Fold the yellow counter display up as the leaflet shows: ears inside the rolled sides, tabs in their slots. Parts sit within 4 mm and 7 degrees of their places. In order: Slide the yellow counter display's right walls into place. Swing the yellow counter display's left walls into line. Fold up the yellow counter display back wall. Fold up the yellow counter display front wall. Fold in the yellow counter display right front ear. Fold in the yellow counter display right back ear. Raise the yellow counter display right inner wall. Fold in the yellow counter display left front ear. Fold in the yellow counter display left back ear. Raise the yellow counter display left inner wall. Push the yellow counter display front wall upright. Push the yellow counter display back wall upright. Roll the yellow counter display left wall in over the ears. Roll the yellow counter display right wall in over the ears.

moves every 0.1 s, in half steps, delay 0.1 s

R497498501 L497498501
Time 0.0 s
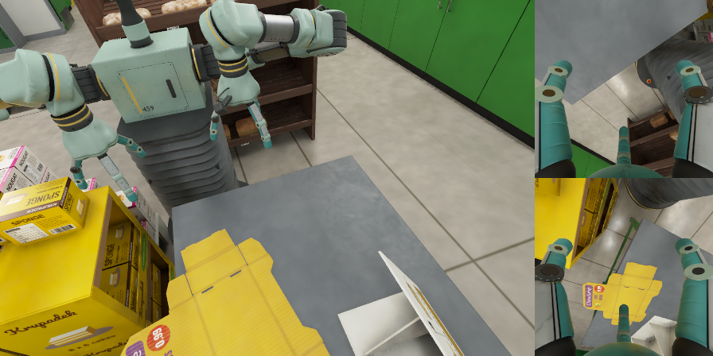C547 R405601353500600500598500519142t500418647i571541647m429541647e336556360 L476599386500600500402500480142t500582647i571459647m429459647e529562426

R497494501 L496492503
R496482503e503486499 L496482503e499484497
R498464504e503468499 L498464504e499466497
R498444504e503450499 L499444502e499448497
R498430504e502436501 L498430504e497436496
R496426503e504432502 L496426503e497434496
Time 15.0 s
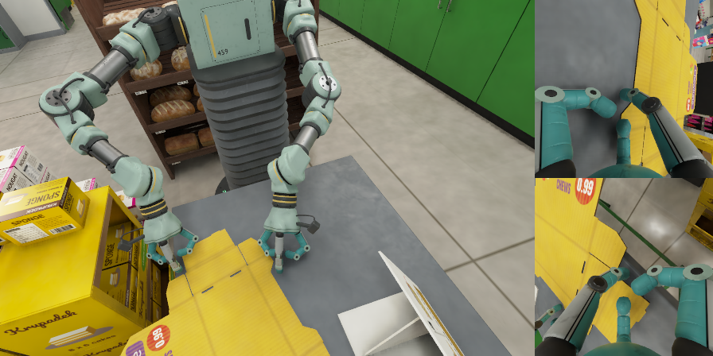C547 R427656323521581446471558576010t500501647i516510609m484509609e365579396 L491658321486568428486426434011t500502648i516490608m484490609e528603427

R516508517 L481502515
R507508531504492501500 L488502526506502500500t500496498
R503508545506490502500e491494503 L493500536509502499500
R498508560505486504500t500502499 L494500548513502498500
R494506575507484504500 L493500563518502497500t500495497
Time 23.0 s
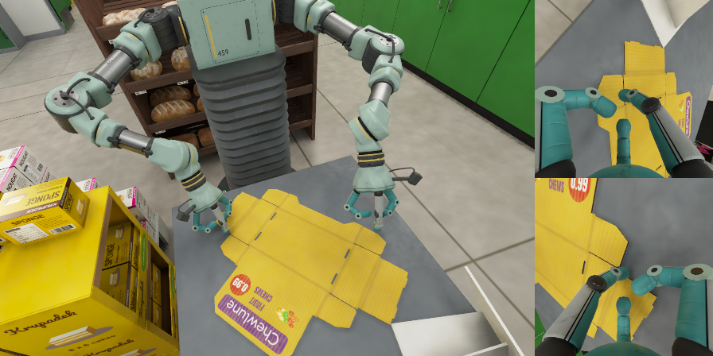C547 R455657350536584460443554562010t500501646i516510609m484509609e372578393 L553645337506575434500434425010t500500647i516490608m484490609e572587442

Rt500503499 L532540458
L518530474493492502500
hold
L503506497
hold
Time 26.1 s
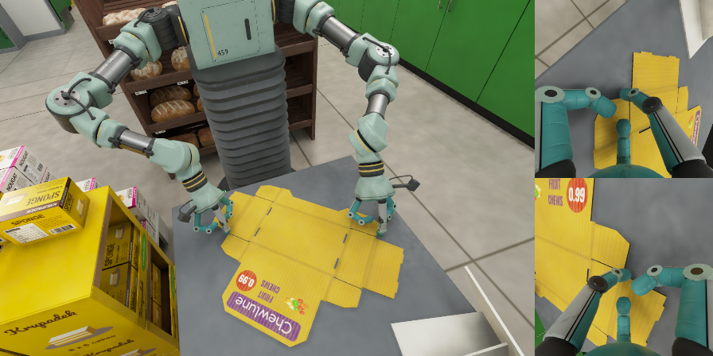C547 R456656349536585461442553562011t500503645i516510609m484509609e373578392 L557657345509578438512438423010t500502647i516490608m484490609e573593446

R498508506t500493504 L496504601510518501500t500495497
L490504601510520501500
R499508504t500494503 L488504601510520501500
R497508503 L483504602510520501500
R497508503 L480504600511522499500t500496498
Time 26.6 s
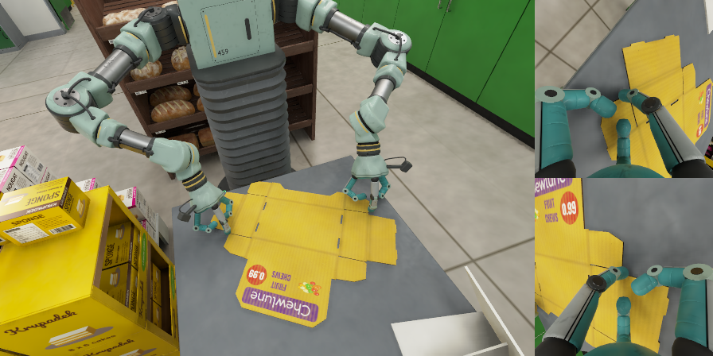C547 R455657349536585461442553562010t500499647i516510609m484509609e373578392 L556657363503582442503442418010t500500646i516490608m484490609e585590459

R497508503 L476504599511522499500
R497508503t500497502 L472504598511522499500e531482547
R497508503 L468504597511524499500
R495508503 L466504596511524499500
R495508503t500499501 L462504595511526499500t500497499
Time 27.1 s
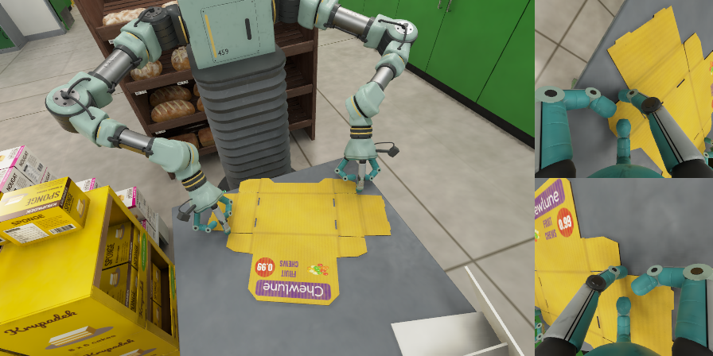C547 R455657350536585461442553562011t500497648i516510609m484509609e372578393 L552657381495584447491447416010t500499646i516490608m484490609e592587469

R495508503 L459506594511526499500
R495508503t500501500 L455506591511526499500
R493508502 L451506590511528499500
Rt500502499 L448506589508528500500
R492508504 L448506589506530500500
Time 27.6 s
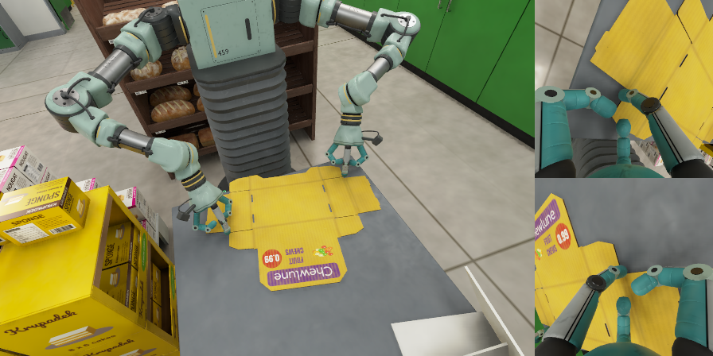C547 R455657350536584461442554562011t500497649i516510609m484509609e372578393 L544657398488587452476451416010t500500647i516490608m484490609e596585477

R492508504t500503498 L449506578504528499500e508498521
R491508503t500504498 L454506567503524499500e506498514
Rt500505497 L465506552502518501500
Rt500506497 L476506537502512501500
Rt500507496
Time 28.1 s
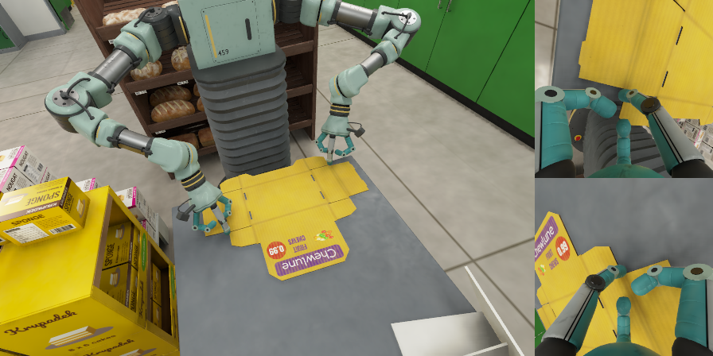C547 R454657350537584461442554562012t500496649i516510609m484509609e371578393 L536657411480588456462452421010t500499647i516490608m484490609e597585482

Lt500498499
Rt500508496 L495506509
Rt500508496
Rt500509496
Rt500509495
Rt500509495 L496504505
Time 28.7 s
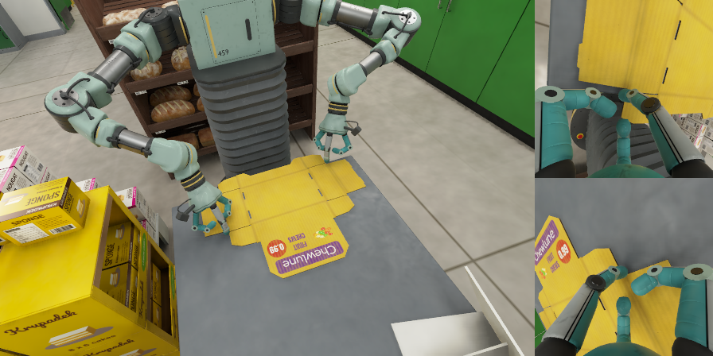C547 R454657350537584461443554562011t500498648i516510609m484509609e371578393 L534657414479588457460452422010t500500647i516490608m484490609e598584483

L499488502
L504468493502496499500
Rt500508495 L516450463500488500500
L528440429498478499500t500501500
L539452401496470501500t500502501
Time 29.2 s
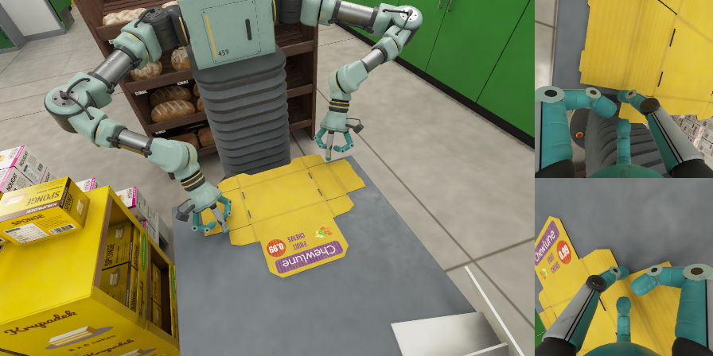C547 R454657350537584460443554562009t500500646i516510609m484509609e371578393 L536652411480588457462453420011t500498646i516490608m484490609e598583482

L544466384496466501500e480492442
Rt500507497 L545482376493464502500e474502435
L545494374493464502500e469508432
Rt500506497 L541512381491466501500e466520435
Rt500505497 L537528394491470501500e464528441
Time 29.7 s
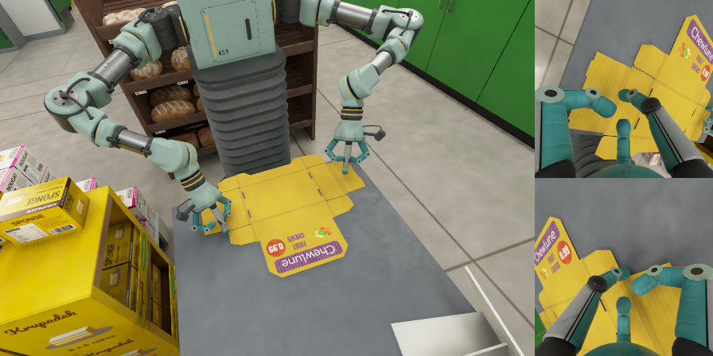C547 R454656350537584460443554562010t500502646i516510609m484509609e371578393 L544648388490586451481450416010t500500647i516490608m484490609e595581472

L526540422493478502500
Rt500505498 L515544452
L505538476
Rt500504498 L500528492
L498522499
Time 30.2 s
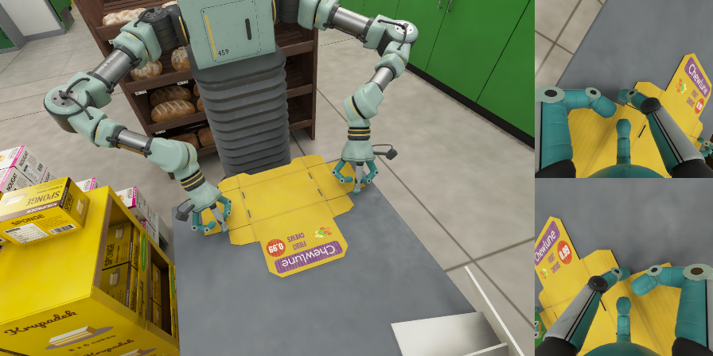C547 R454656350537584460443554562010t500502646i516510609m484509609e371578393 L549655375495585447492447416010t500500647i516490608m484490609e589586464

L498518501
R500510500t500504498 L489512507501504498500
R503512497502502501500t500504498 L481510515501506498500
R504512501t500503498 L478510523502508499500
R498512512503498503500 L479510527504508499500
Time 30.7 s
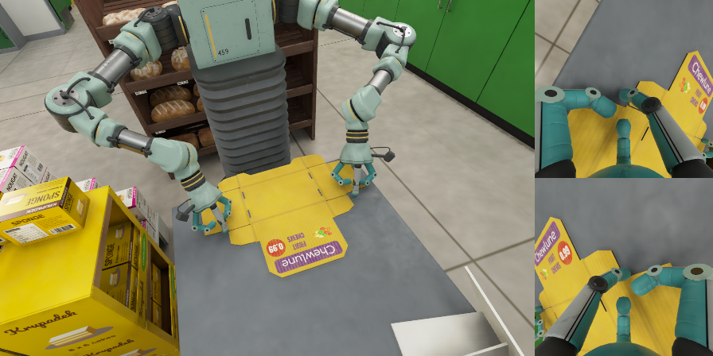C547 R455656349537584460443554562011t500503645i516510609m484509609e372578393 L548657376494584446490446417010t500501647i516490608m484490609e589588464

R492512527503494503500 L483510535506508500500
R488512538505492504500t500500501 L485508541506510500500
R487510548505490504500 L485508548506512500500t500495497
R484510552505490504500 L485508550506512500500t500493496
R485510550505490504500t500505497 L487508548506510500500t500492496
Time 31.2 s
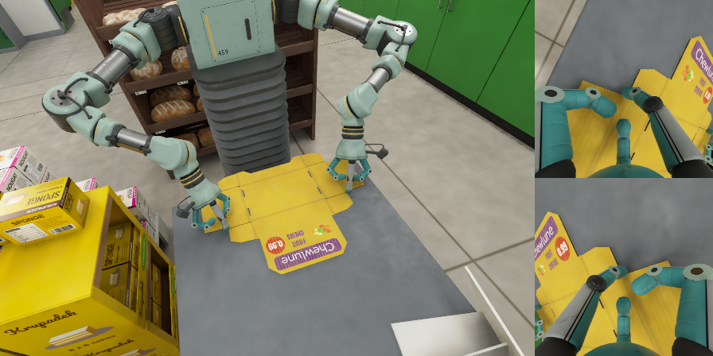C547 R453657354537585463440553560011t500497649i516510609m484509609e370578394 L545657381491585448485447416013t500505649i516490608m484490609e590588466

R485510541505492504500 L490508541506508500500t500492496
R489510530t500507496 L491508529t500491496
R492510520503496503500t500508495 L494508519t500491495
Lt500491495
Rt500509495 Lt500491495
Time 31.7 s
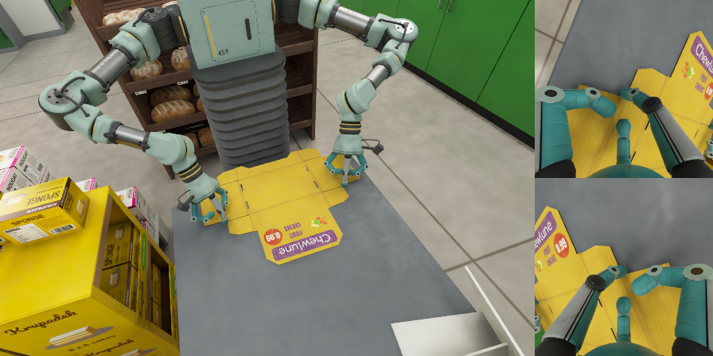C547 R452657359538586465437552558011t500497648i516510609m484509609e367578395 L543657386489586449481448416011t500502648i516490608m484490609e592587469

Rt500509495 Lt500491495
Lt500491495
Rt500509495 Lt500491495
Rt500509495 Lt500491495
R496506505t500510495 L500508508504502499500
R502490501508500502500e511480491 L500494508504514499500
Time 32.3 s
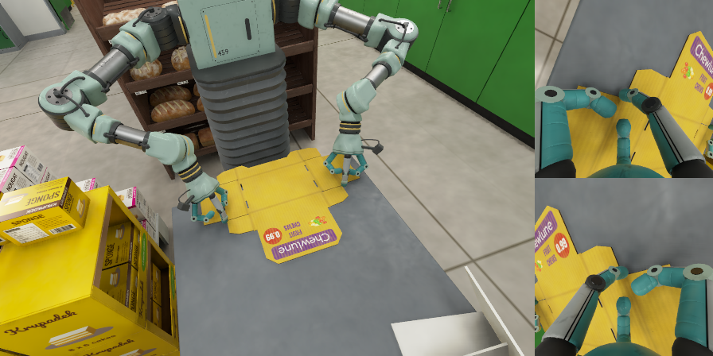C547 R452657359538586465436552557010t500498647i516510609m484509609e367577395 L543657387489586450481448416010t500500647i516490608m484490609e592587469

R510468495515502500500t500509495 L495480509504528499500
R524452489523510494500 L485468514504540501500
R538442486527522487500t500499500 L471458520501548502500t500499499
R545450491530532484500t500494504 L451462537499550504500t500505503
R546462493528538484500t500493504 L434468551496552505500t500507504
